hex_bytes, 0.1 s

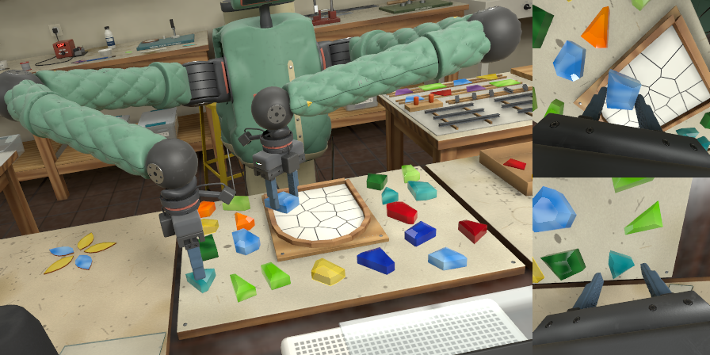R -204 513 734, 0 100 0, 29 0 -96, 67. L -24 495 913, 0 100 0, 74 0 67, 49. Camera 1371, -6 43 90, 99 13 0

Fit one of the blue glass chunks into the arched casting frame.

7FF7FF8008008008006498017FF8007FE800A04A52
